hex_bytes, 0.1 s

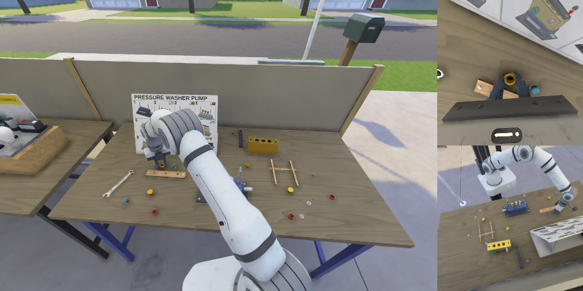R -295 685 603, 0 100 0, 90 0 43, 26. Base. Camera 703, 0 67 74, 100 0 0

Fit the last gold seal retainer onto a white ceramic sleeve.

7E281576D8017FF847FFF800800800
